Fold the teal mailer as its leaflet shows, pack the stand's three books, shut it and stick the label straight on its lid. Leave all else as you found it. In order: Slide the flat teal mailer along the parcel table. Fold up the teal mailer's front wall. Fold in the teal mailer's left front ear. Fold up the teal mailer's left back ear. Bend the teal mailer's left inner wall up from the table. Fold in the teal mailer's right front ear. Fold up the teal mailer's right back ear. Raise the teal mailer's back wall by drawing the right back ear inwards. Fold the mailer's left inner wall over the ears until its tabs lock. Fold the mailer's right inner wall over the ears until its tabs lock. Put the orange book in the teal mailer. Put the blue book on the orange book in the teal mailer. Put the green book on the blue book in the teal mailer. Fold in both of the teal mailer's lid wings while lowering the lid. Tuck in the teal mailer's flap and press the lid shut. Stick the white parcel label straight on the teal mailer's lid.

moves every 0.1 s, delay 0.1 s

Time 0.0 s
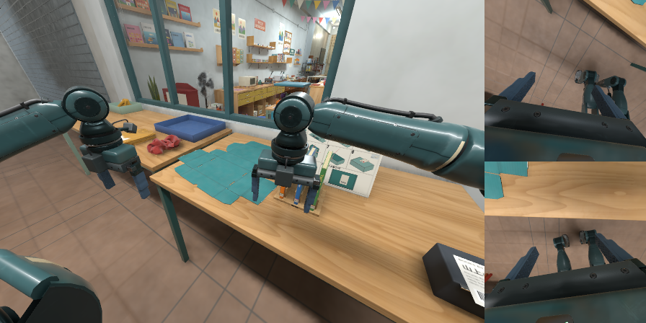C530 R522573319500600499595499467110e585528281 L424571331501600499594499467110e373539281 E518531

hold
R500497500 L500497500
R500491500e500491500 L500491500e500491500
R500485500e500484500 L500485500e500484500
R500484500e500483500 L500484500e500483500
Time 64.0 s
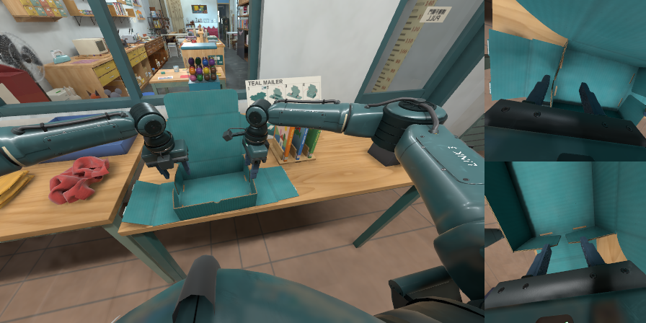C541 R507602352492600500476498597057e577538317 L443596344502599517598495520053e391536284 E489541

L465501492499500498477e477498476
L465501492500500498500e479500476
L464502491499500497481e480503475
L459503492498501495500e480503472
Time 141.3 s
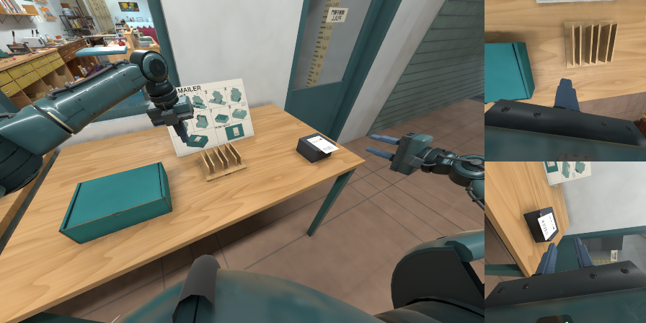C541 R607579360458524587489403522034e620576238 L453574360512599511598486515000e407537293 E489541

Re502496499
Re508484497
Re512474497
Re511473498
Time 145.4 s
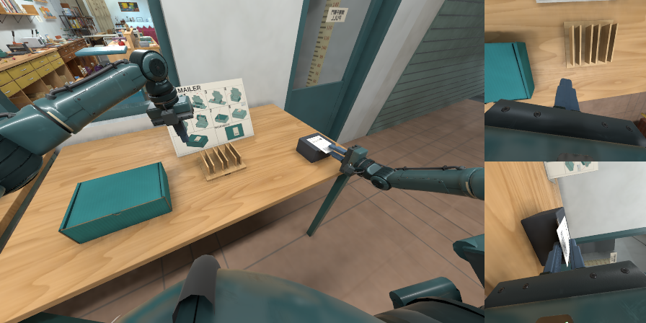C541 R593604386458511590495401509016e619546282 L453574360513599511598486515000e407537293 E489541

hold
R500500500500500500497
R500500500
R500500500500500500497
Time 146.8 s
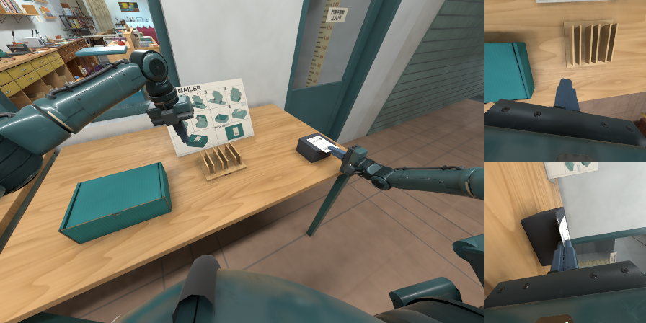C541 R593604386458511590495401509000e619546282 L453574360513599511598486515000e407537293 E489541

R503479494
R505475489
R507473485499500500500
R509473482498500499500
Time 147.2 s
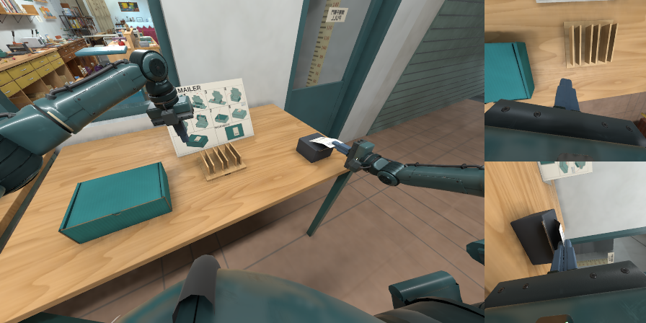C541 R594595383458511590495401509000e623543275 L453574360513599511598486515000e407537293 E489541

R510474480497500498500
R509477481497500498500
R505486489
hold
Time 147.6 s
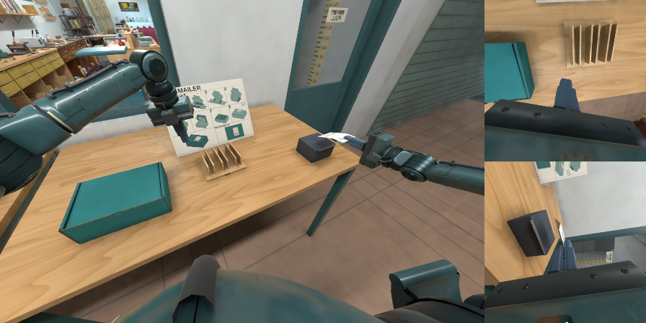C541 R598584375459515590493401513000e628542259 L453574360513599511598486515000e407537293 E489541

hold
hold
R479496495497498501500 L498500501
R457491490493497501500 L495500502500499500500
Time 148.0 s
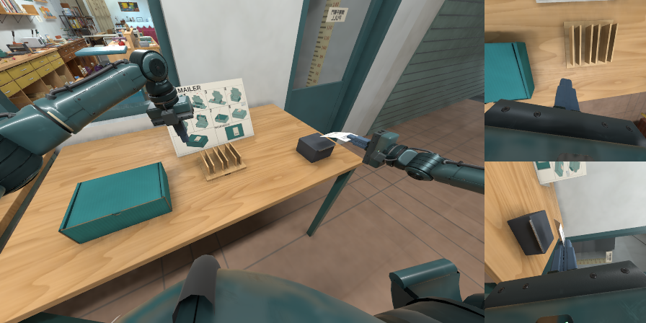C541 R598583374458515590493401514000e628542257 L453574360513599511598486515000e407537293 E489541

R450489488492497499500 L493500502
R451491488493497498500 L494500501500499500500
R451494488494496497500 L495500502
R450494488495496496500 L494500502500499500500
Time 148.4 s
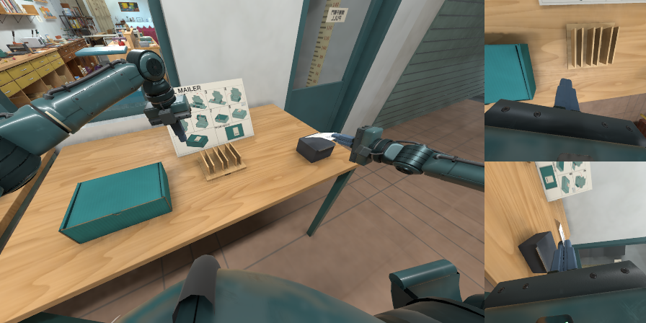C541 R578579370455525586491403524000e629542256 L451574361512599511598486516000e406537293 E489541

R450494488495497494500 L494500502
R451494488497497494500 L494500502500499500500
R451497488498497494500e493491525 L494500502
R451497488498497493500 L494500502500499500500
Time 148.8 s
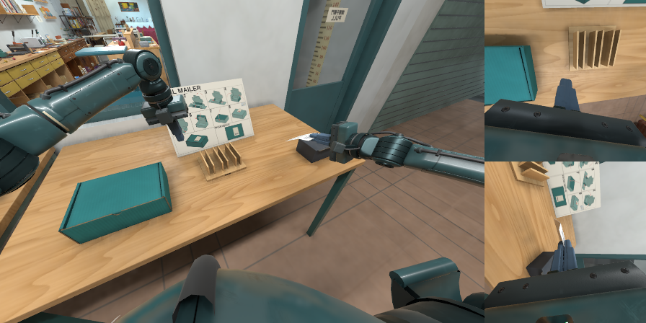C541 R557576365453535581482406530000e627540262 L448574362512599511598486517000e406537293 E489541

R451497488499497493500 L494500502
R452499489500498493500 L494501502500499500500
R452499489501499494500e477485540 L494500502
R452499489502499495500e473482542 L494500502500499500500
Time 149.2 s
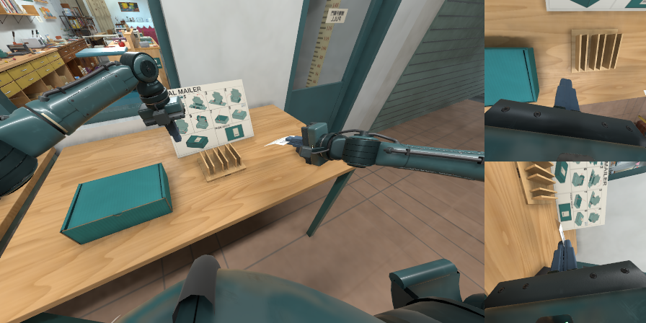C541 R535576360454541579471409530000e622538277 L445575363512599511597486518000e405538292 E489541

R452498490503499496500e470487541 L494499502
R451501488503499497500 L495499502500499500500
R452502489504500499500 L495501501
R452501489504501501500 L494501502500499500500
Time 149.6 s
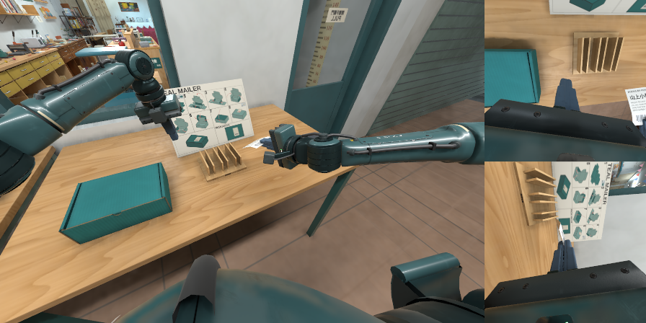C541 R513575356455541580465410526000e608532296 L443574364512599511597486520000e405537292 E489541

R452502489503503503500e449504536 L494500502
R452504490503504504500 L495500502500499500500
R452505490503505505500 L494500502
R453505490503507507500 L494500502500499501500
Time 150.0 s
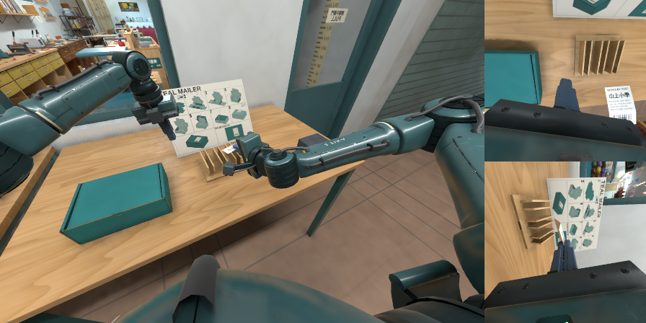C541 R492577352457535584469408523000e587535312 L440575365512599511597486521000e404537292 E489541

R453505490503509508500e435522516 L494500501
R454507490503511509500e433521510 L495500501500499500500
R454508490503513510500 L494500502500498499500
R458508490503514509500 L495499502
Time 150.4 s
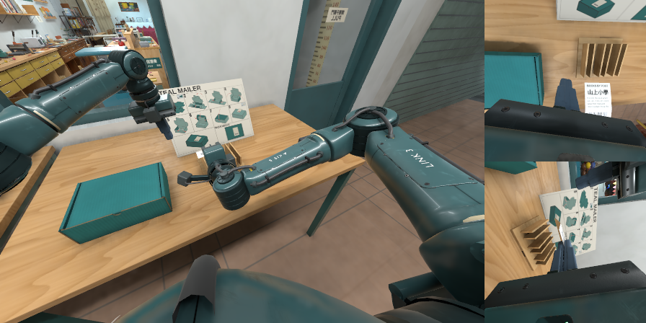C541 R471578348466526590483404521000e559544320 L438574365511599511597487522000e404537292 E489541

R474505493502509505500 L497500501
R492501497500503502500
hold
hold
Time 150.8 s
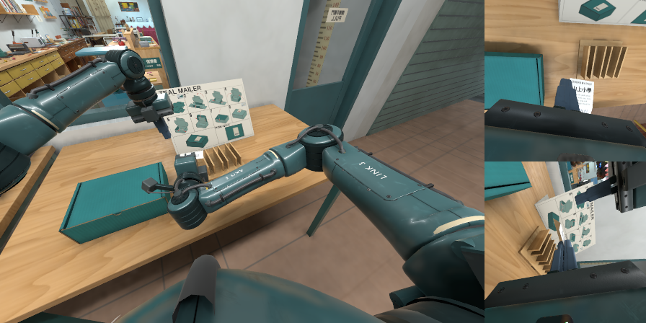C541 R459580345477521595495402520000e541551319 L436574366512599511596486524000e404537292 E489541

hold
B500504503
L500500500 B499511509
R498500500 B498518515
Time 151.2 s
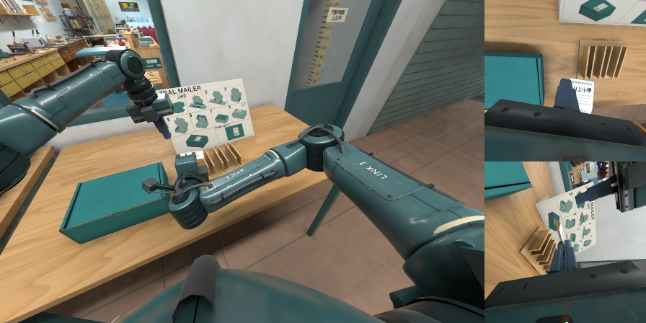C541 R459580345476521595495402520000e541551319 L436574366511599511596486524000e403537292 E489541

B498524519
B498528523
B497531525
B496532527
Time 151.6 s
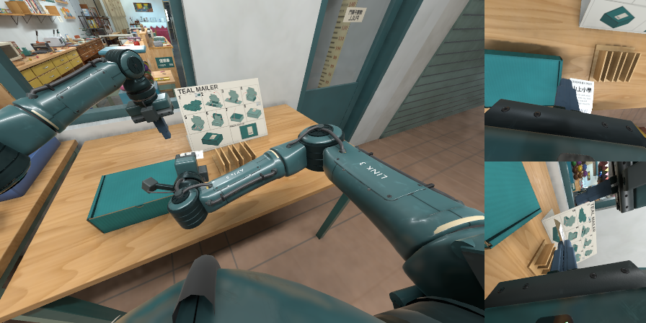C541 R459580345476521595495402520000e541551319 L436574366511599512596486524000e404537292 E489541

B497532526
B497530525
B497526521
B498520517
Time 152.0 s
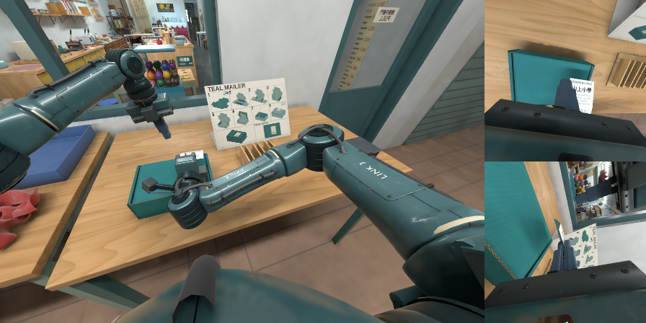C541 R459581345476521595495402520000e541551319 L436574366512599512596486524000e404537292 E489541

B499514512
B500507506
hold
hold
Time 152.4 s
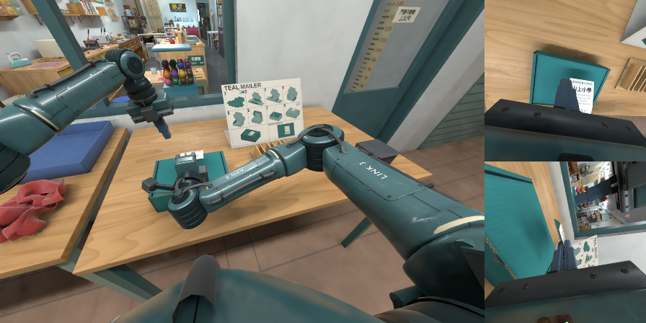C541 R459581345477521595494402520000e541551319 L436574366512599512596486524000e404537292 E489541

hold
hold
hold
hold
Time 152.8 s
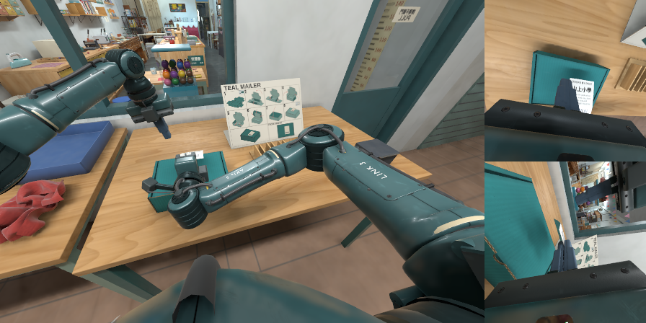C541 R459581345476521595495402520000e541551319 L436574366512599512596486524000e404537292 E489541

R501511500499499500500 L511509501
R502522501498499500500 L521519501
R502527502 L525523501
R500526501498500500500 L523522501
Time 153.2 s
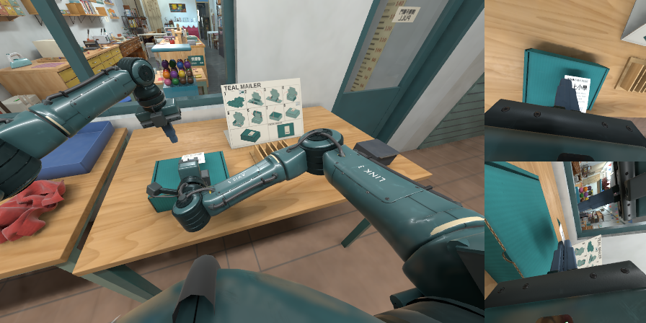C541 R460587346476523594494403522000e542554318 L442579366512599511596486523000e405539292 E489541

R499524500497500499500 L521524500
R500520500e498507498 L519525500
R500516500 L515527500
R500512500 L512528499
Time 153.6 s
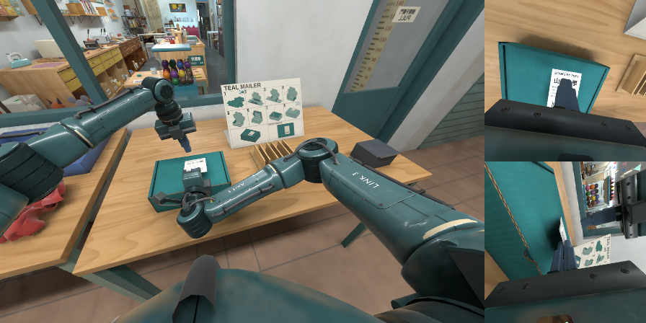C541 R460596346476525594494403525000e541559317 L451590366511599512596486524000e410545294 E489541

R500507500 L507525499
L502520499
L500515499
L500511500
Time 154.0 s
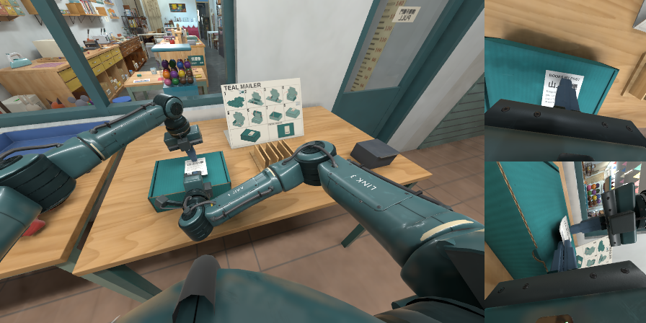C541 R460599346476525594494403525000e541561317 L454600365511599511596486523000e411550294 E489541

L500505500
L500504500
hold
hold
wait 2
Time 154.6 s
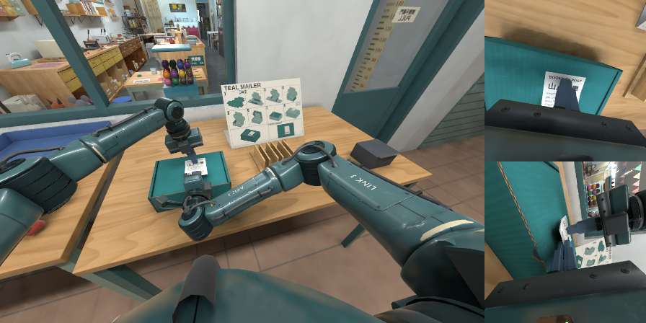C541 R460599346476525594493403525000e541560317 L454602366511599512596486523000e411552294 E489541

R500499500499500500514
R500498500499500500516
R501498499
R501499496
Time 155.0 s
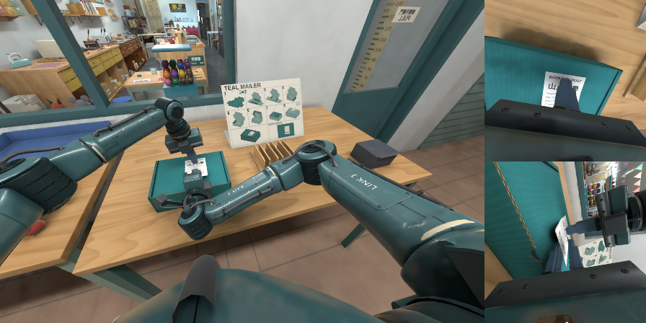C541 R460598346476526593493403525016e541560317 L454602365511599512596486523000e411551294 E489541

R502498490
R504496484
R505495483
R508494484 L500502500
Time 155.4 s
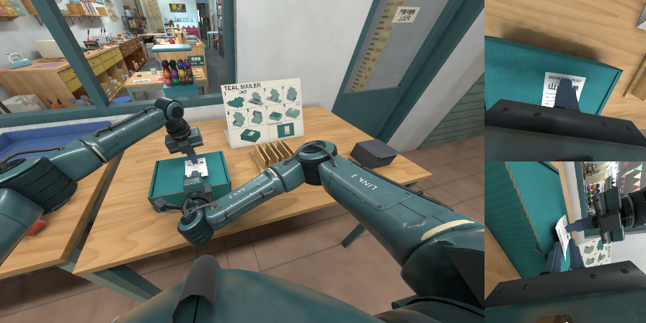C541 R461597341476526593493403525016e541560317 L454602366511599512596486523000e411552294 E489541

R520491499500500500503e518491505 L500497499e497495499
R534487517501500500504e536483508 L501491494
R540486525e546480507 L505492482
R540486526500500500503e548481503 L508498472
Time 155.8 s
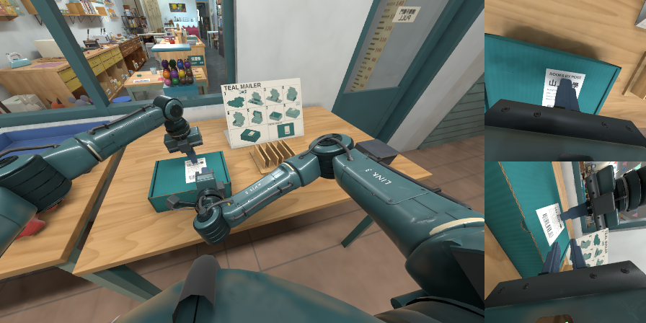C541 R472593342476526593493403525020e549557318 L454599363511599512596486524000e410550294 E489541

R540486526e548482499 L505507478
R540485526e546482495 L502512491
R540486526e547480492 L500509498
R537487524e542484489
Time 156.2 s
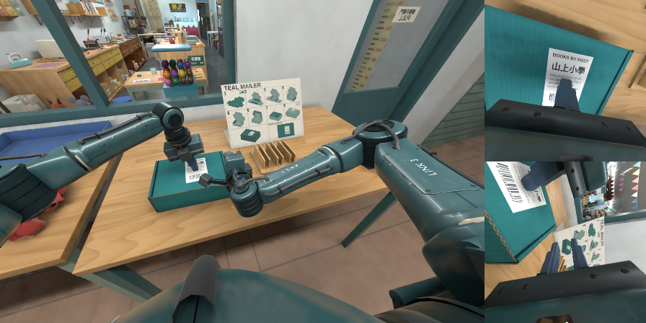C541 R490586354476526593493403525023e570549318 L456602356511599512596486523000e404552291 E489541

R523492514e527490492 L500503500
R507497504500500500503
hold
L500502499
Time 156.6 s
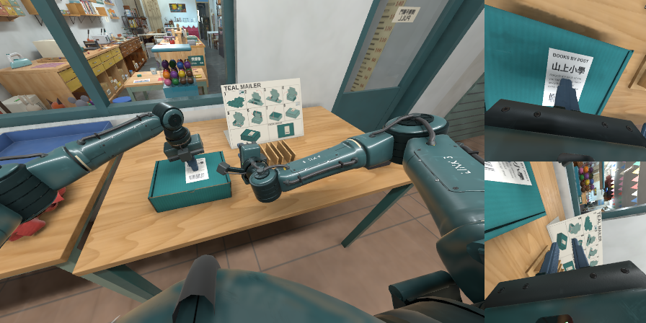C541 R498583358475526593493403525026e582544314 L456602356512599512596486523000e404552291 E489541

R500501501 L500496498
L501491494
L504493483
L507499473
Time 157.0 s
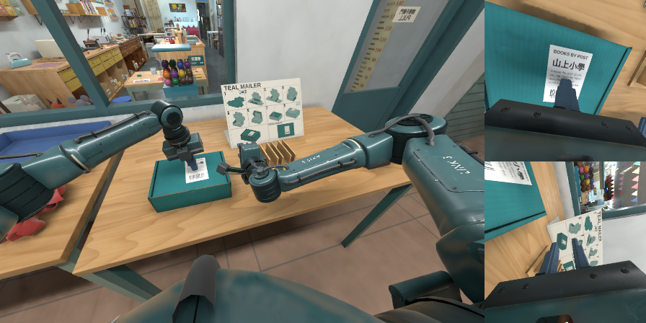C541 R498583358475526593493403525026e582544314 L456600354511599512596486524000e403552290 E489541

L506507480
L503511492
L500509498
hold
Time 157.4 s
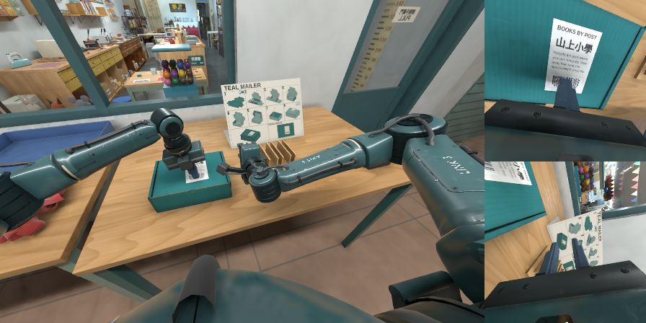C541 R498583358476526593493403525026e582544314 L458602347512599512596486523000e399554288 E489541

hold
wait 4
L500492500
L496480499500500500510
L478471494
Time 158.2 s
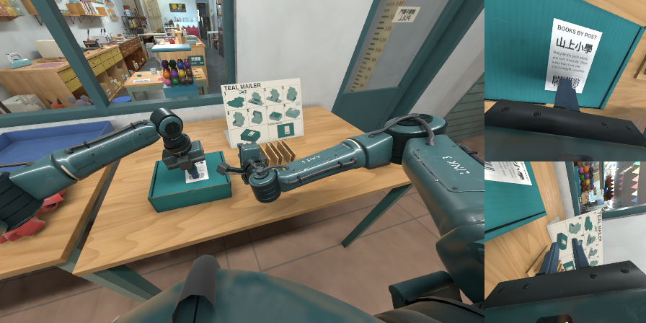C541 R498584358476526593493403525026e582544314 L458601346512599511596486524000e399553288 E489541

L458470488500500500518e471485481
L449470486e467484475
L449470486500500500511e470483475
L450470486
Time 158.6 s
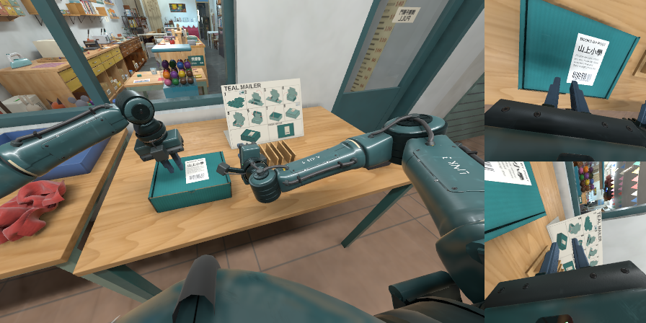C541 R498584358475526593493403525026e582544314 L443589343512599512596485524020e388548281 E489541

L453472487
L471483492
L491495497499500501500
L500500501
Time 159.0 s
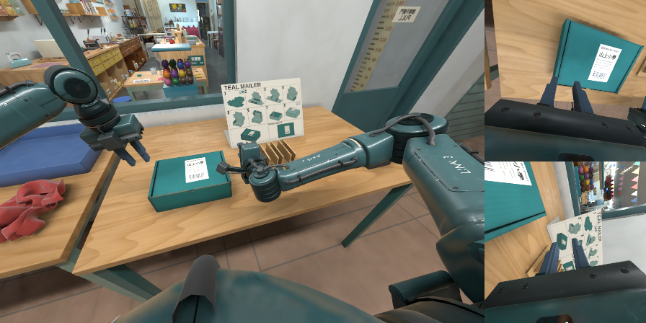C541 R498583359475526593493403525026e582544314 L425577338512598512596485524030e379542271 E489541

hold
hold
hold
hold
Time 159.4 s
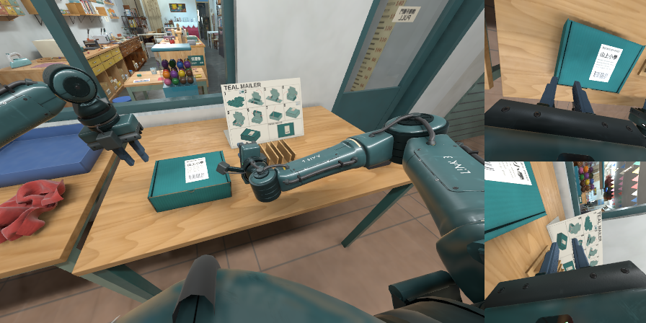C541 R498583359476526593493403525026e582544314 L424577338511599512596486524030e379542271 E489541

hold
hold
hold
hold
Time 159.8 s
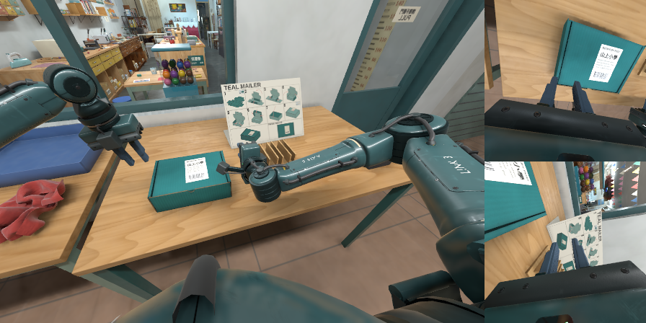C541 R498583358476526593493403525026e582544314 L424577338511599512596486524030e379542271 E489541

hold
hold
hold
hold
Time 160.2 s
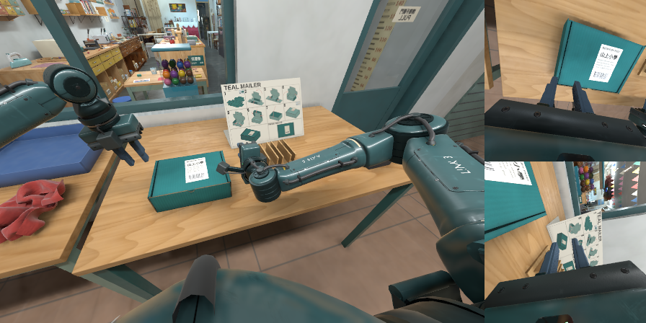C541 R498583358476526593493403525026e582544314 L424577338511599512596486524030e379542271 E489541

done
